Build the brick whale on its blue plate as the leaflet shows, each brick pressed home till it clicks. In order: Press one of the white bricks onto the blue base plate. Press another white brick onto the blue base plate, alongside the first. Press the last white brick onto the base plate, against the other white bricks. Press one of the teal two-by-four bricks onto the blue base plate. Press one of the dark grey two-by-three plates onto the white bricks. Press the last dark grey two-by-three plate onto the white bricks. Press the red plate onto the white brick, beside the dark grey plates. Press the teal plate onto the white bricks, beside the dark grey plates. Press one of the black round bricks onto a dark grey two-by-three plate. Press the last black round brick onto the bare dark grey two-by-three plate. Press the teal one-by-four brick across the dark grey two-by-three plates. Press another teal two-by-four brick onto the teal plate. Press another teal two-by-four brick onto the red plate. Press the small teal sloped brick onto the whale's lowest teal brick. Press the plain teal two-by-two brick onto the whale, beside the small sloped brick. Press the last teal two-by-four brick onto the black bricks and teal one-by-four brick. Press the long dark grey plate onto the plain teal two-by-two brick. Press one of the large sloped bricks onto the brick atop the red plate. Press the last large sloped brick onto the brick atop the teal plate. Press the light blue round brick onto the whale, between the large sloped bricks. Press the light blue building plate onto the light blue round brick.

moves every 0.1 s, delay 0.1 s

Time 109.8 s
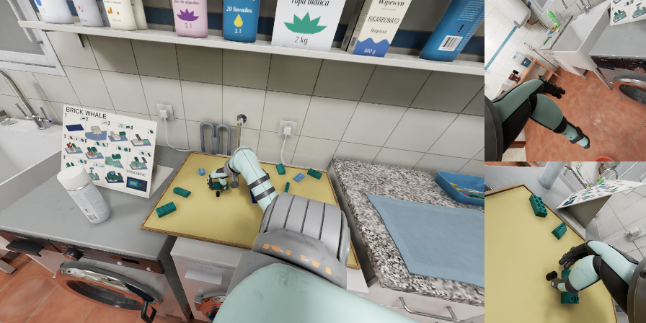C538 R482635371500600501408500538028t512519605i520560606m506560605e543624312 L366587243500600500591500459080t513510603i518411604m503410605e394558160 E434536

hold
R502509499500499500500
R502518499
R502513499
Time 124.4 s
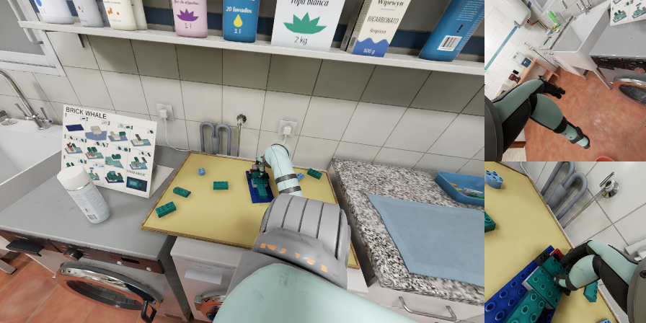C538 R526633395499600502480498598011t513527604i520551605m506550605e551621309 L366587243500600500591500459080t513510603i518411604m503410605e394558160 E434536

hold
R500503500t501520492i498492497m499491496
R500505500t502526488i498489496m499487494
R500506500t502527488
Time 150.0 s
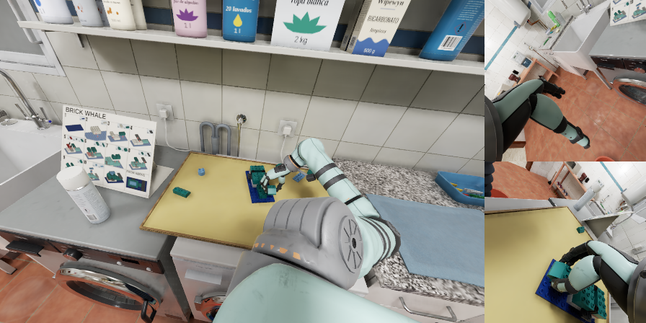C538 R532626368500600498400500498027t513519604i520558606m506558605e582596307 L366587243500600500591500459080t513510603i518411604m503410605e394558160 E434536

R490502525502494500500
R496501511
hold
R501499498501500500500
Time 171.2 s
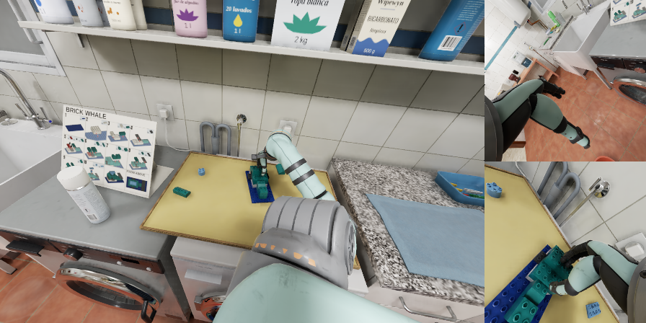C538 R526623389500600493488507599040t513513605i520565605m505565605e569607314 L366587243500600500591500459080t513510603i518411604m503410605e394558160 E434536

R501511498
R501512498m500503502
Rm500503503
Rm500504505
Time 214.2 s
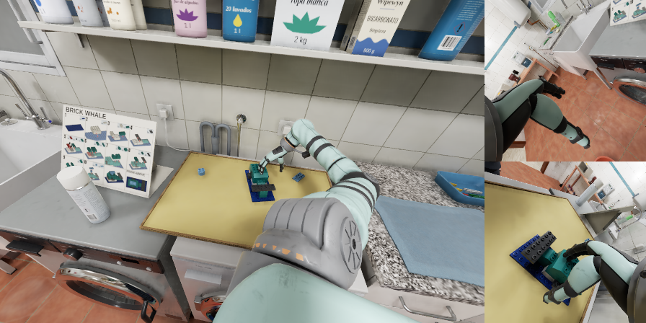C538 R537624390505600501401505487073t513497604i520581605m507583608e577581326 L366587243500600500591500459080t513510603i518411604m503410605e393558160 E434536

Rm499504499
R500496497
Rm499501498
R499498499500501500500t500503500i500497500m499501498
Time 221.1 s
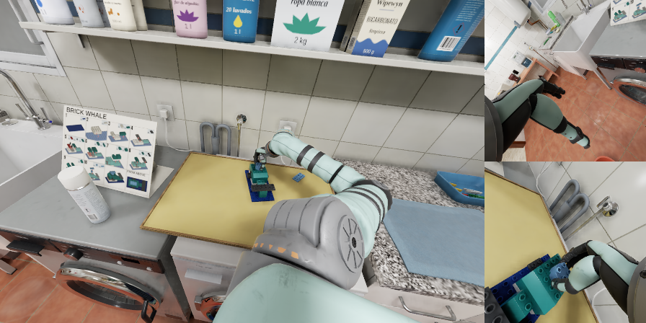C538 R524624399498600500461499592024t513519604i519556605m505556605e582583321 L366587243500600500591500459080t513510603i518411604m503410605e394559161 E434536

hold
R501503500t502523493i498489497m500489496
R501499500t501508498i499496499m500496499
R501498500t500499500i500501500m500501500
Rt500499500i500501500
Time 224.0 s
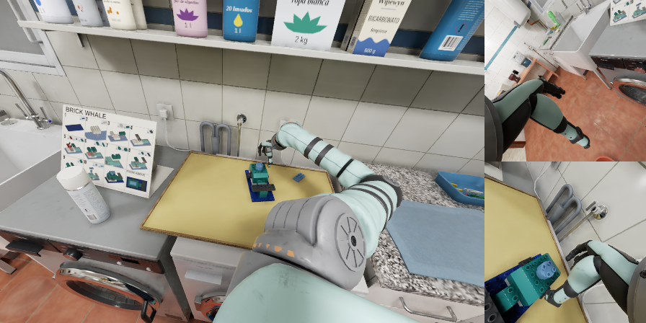C538 R531616399498600499458500591040t513502601i513573598m505537563e584578319 L366587243500600500591500459080t513510603i518411604m503410605e394558160 E434536

R558505507500488499500t500509492i500497496e504510488
R557514507500489499500t500503496i500497499
R553525506501490499500t500503498
R548533505501490499500t500500499
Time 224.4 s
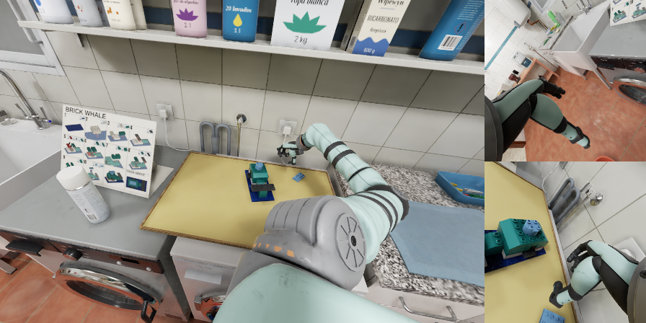C538 R555620403499600499443500582027t513511591i513567592m505536563e586581314 L366586243500600500591500459080t513510603i518411604m503410605e393558160 E434536

R544535505501491498500t500501500
R540533504501492498500
R528527502500495499500
R515521501500497499500
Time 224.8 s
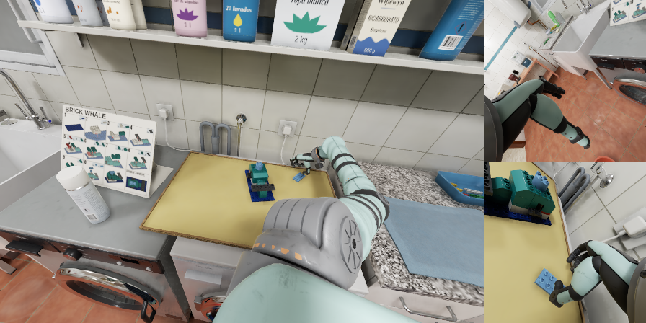C538 R573636405499600500433500574026t513512591i513566592m505536563e581588317 L366586243500600500591500459080t513510603i518411604m503410605e393558160 E434536

R507512500
hold
hold
hold
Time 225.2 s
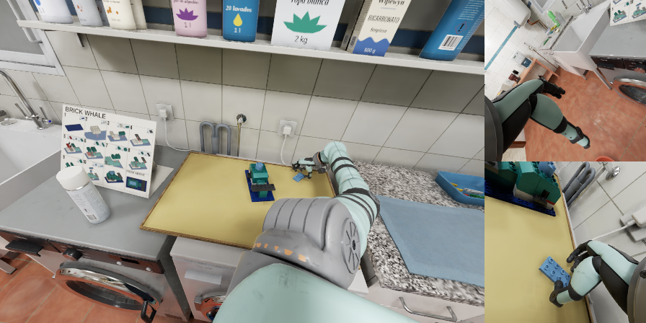C538 R576641405500600500432500573026t513512591i513566592m505536563e578590320 L366586243500600500591500459080t513510603i518411604m503410605e394558160 E434536

hold
R500507499
R500514498
R500512498501499500500
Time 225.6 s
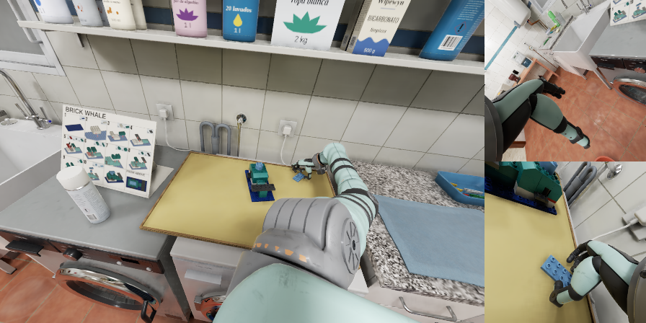C538 R576643405500600499432500573026t513512591i513566592m505536563e577590320 L366586243500600500591500459080t513510603i518411604m503410605e393558160 E434536

R500507499
R500503499
hold
Rt501501500
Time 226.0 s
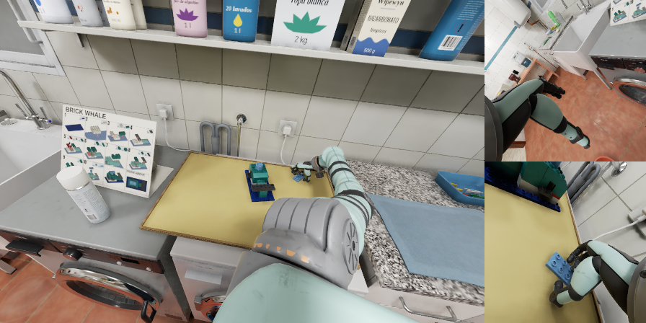C538 R576646405500600500431500573026t513512591i513565591m505536563e576592321 L366587243500600500591500459080t513510603i518411604m503410605e394558160 E434536

Ri500501500
Rt501503500i500498500
Rt501505500i501495500
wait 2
Ri500496501
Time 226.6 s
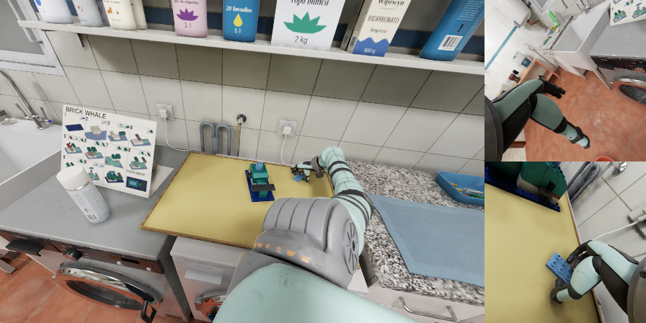C538 R576646405500600500431500573021t514516590i514563591m505536563e576592321 L366587243500600500591500459080t513510603i518411604m503410605e394558160 E434536

Ri500496501
Rt500502500i500495501
Rt500503500
Rt501504500i501495500
Rt500501499i500498499
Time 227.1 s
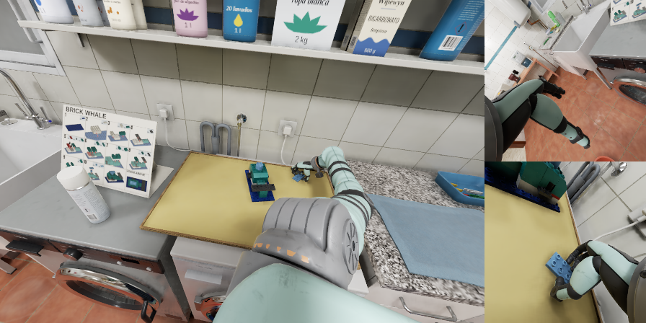C538 R576646405500600501431499573017t514518591i514560592m505536563e576592321 L366587243500600500591500459080t513510603i518411604m503410605e394558160 E434536

Rt500502499i501496498m500500497
hold
R501499498t500503499i501495499
R501495498m500500497
R501491498
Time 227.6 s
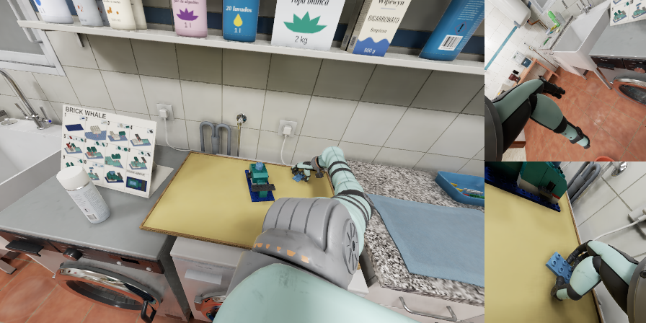C538 R576646405500600500431500573016t514519590i514560591m505536560e576592321 L366586243500600500591500459080t513510603i518411604m503410605e394558160 E434536

R500488499m500500497
R499486498m500500497
R492482497500496500500
R483477496500491500500
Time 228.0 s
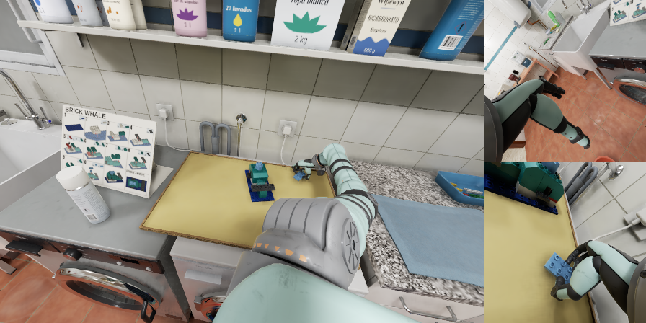C538 R576642405500600500431500572016t514519590i514559591m505537556e578591319 L366586243500600500591500459080t513510603i518411604m503410605e393558160 E434536

R471469495500484500500m500501499
R461463494500479500500
R457460493500477500500
R455461492500475501500
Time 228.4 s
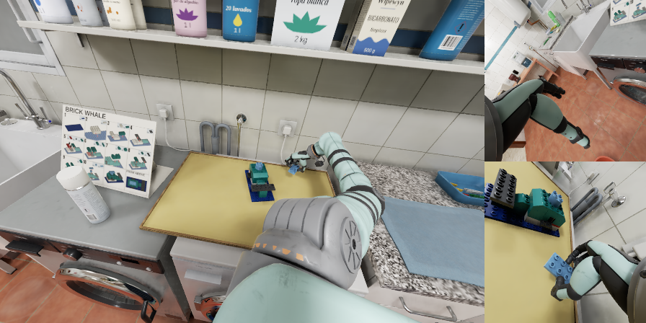C538 R564630403501600501417500556016t514519590i514559591m505537555e580586320 L366586243500600500591500459080t513510603i518411604m503410605e393558160 E434536

R450472491499472501500
R445484491499470501500
R446493492500471501500
R452498492500474501500
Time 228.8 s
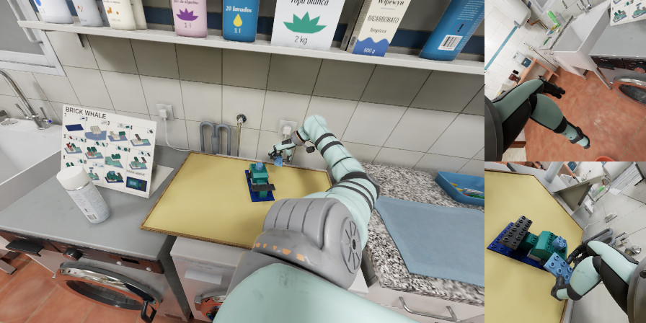C538 R542618400500600500402500518016t514519590i514559591m505537555e576581328 L366586243500600500591500459080t513510603i518411604m503410605e393558160 E434536

R464501494500481501500
R477503495500487500500
R490501497
R498499498500498501500
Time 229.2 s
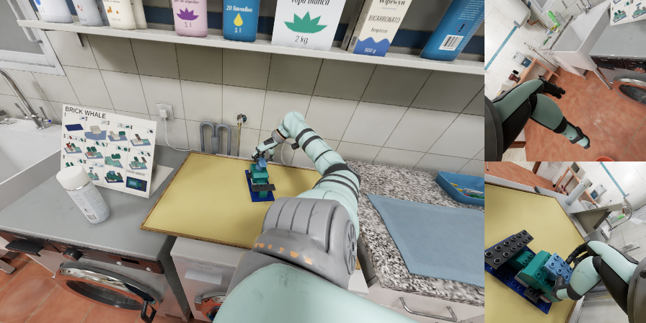C538 R526620398501600500401501488016t514519590i514559591m505537555e569581334 L366587243500600500591500459080t513510603i518411604m503410605e394558159 E434536

hold
hold
R500500499499501497500
R499502499498501494500
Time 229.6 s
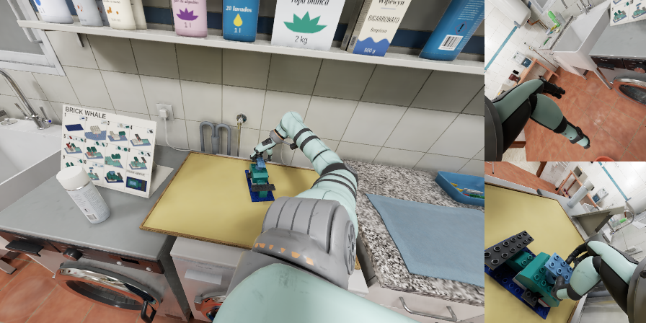C538 R525620398500600500401500486016t514519590i514559591m505537555e568581335 L366586243500600500591500459080t513510603i518411604m503410605e394558160 E434536

R499503499497500492500
R499503499497500492500
R500503499
R500502499
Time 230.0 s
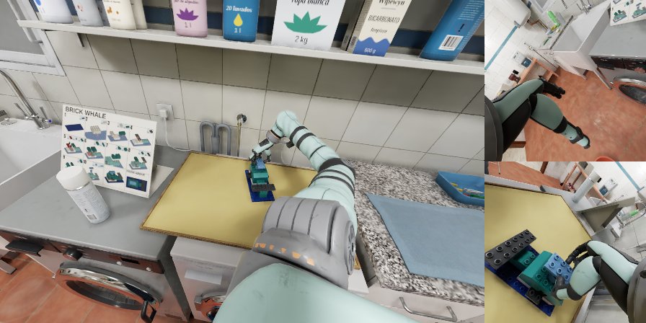C538 R525622398510599496401510487016t514519590i514559591m505537555e566579337 L366587243500600500591500459080t513510603i518411604m503410605e394558160 E434536

hold
R499499499
hold
hold
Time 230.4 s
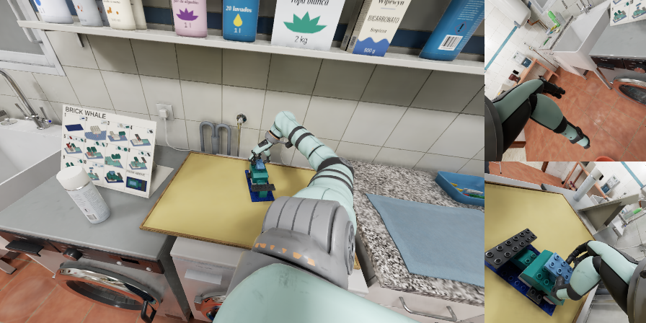C538 R524623398511599496401511487017t514519590i514559591m505537555e566579338 L366586243500600500591500459080t513510603i518411604m503410605e393558160 E434536

R499499499
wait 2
R500498499t501502499i500498500
Rt500501500i500499500
Rt500499500i500501500
R500498498t499498500i500502500
Rt499497500i500503500
R500497499i500503500
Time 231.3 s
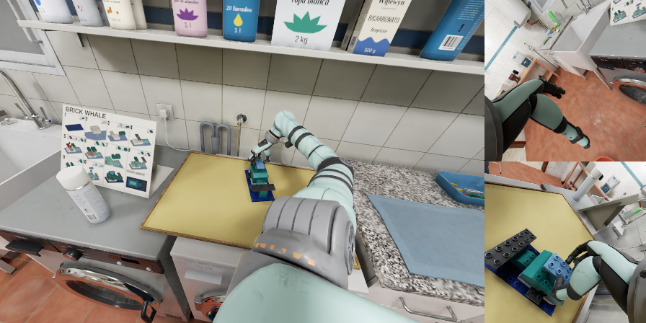C538 R524622398511599496401511487019t514518591i514560591m505537555e566579337 L366586243500600500591500459080t513510603i518411604m503410605e394558160 E434536

R501492499t499496500i499505500m500499503
R504488499m500500505
R515490499503500502500m500499506
R523495499505500504500t500499500
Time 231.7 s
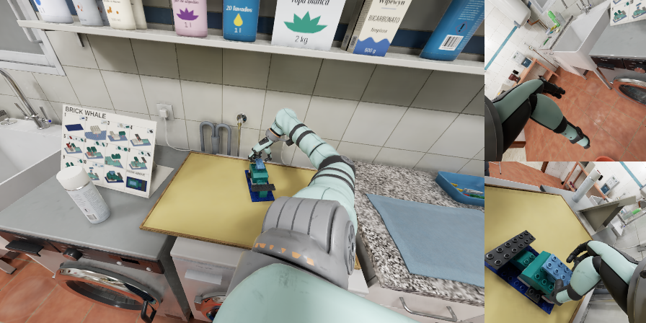C538 R526620398511599497401510487025t513514591i514565591m505537558e566577337 L366586243500600500591500459080t513510603i518411604m503410605e394558160 E434536

R518501499m500500503
R508505499501500501500
R502508499
R500510499
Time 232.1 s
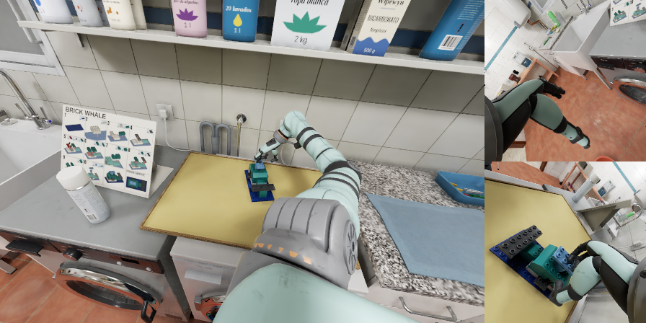C538 R531621398507600501401507487025t513513591i513565591m505537562e569579335 L366586243500600500591500459080t513510603i518411604m503410605e393558160 E434536

R501510499
R503511499
R503510499500500499500i499503503
R503510499i499503504
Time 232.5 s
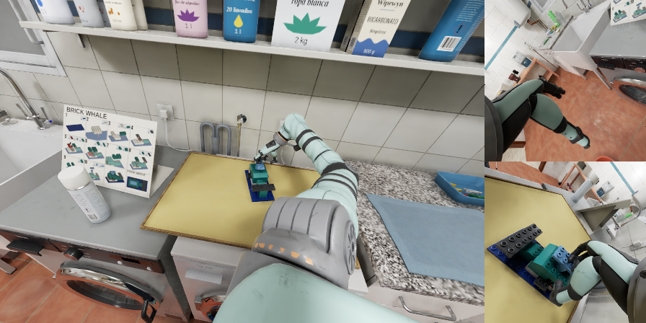C538 R531623399505600501401505488024t513513591i514564588m505537562e569581336 L366587243500600500591500459080t513510603i518411604m503410605e394558161 E434536

Ri499504505
hold
R503509499i498505506
R503505499
R503500499i498506507
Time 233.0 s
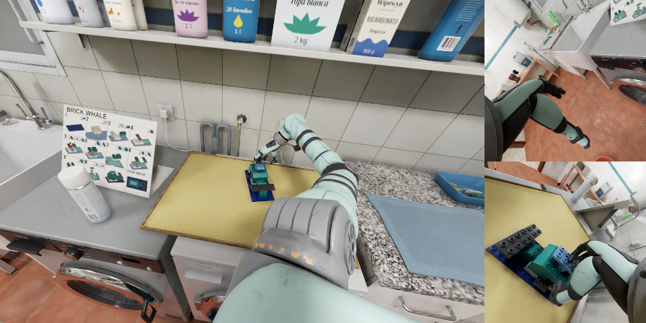C538 R531622399505600501401505488024t513513591i514563589m505537562e569581335 L366587243500600500591500459080t513510603i518411604m503410605e394558161 E434536

R502496499i498507506
R501493499
R500495499
R500497499i500503500
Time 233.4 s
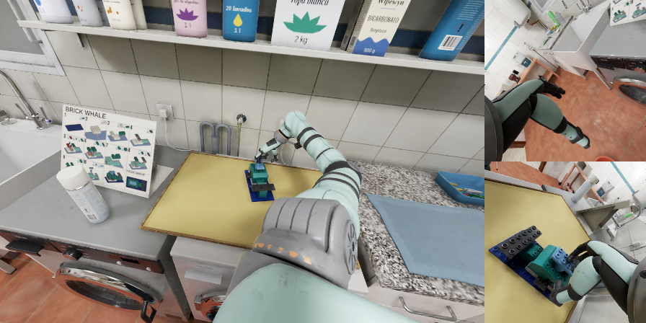C538 R531620398506600500401506488027t513513591i512568595m505537562e569579334 L366586243500600500591500459080t513510603i518411604m503410605e393558160 E434536

Ri500502499
Ri500501499
Rt500498501i500503499
R501489498t499490507i500507505
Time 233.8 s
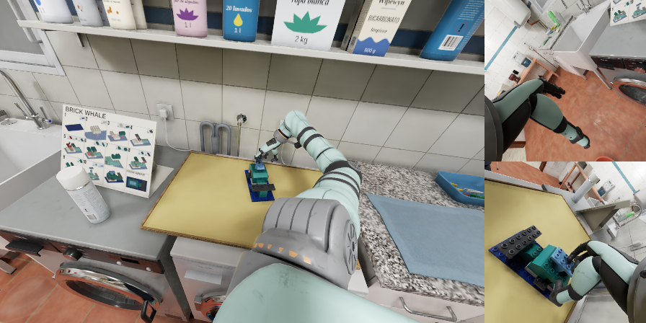C538 R531620398507600501401507488028t513513591i512570594m505537562e570579334 L366586243500600500591500459080t513510603i518411604m503410605e394558160 E434536

R502477498500502500500t500487512i500511511
R506475493500512501500t499485512
R513481486500526501500t502490507
R518488482501533501500t500495502i501502501e530508465
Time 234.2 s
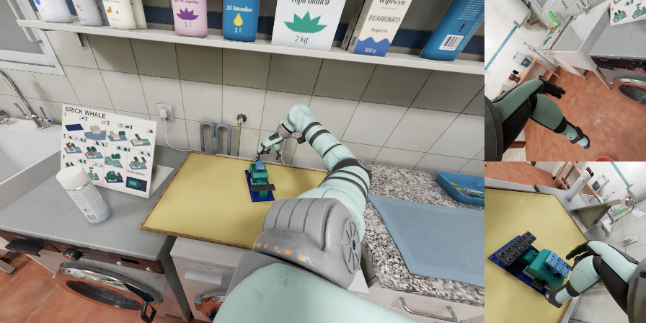C538 R533612396507600500400507501049t513498604i512582605m505537562e573576332 L366587243500600500591500459080t513510603i518411604m503410605e394558159 E434536

R519493481501535502500
R519496482500536502500
R518496483500535501500
R517496483501535501500e516509464
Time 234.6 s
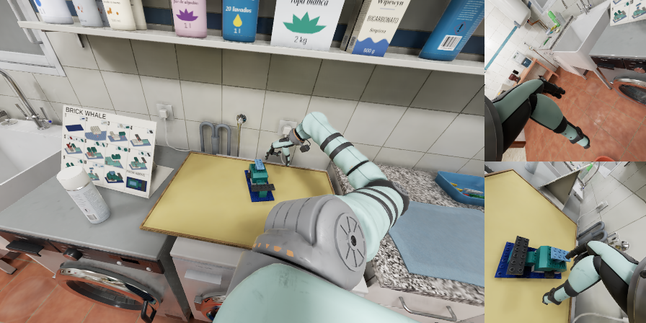C538 R541610389504600498415505552052t513495604i513584605m505537562e586578316 L366587243500600500591500459080t513510603i518411604m503410605e393558160 E434536

R518496482501535501500e509519466
R518496481501535501500e505520469
R518496482501535501500e504514473
R518496483501535501500e501513478
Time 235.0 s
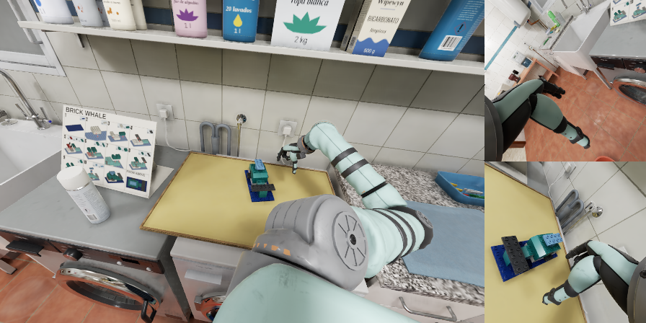C538 R549609382502600498453502588052t513495604i513584605m505537562e591584301 L366587243500600500591500459080t513510603i518411604m503410605e394558160 E434536

R517496483501533501500e502506481
R514497485501528500500e501505486
R510497489500521500500e497509494
R506498493500513500500e497508497
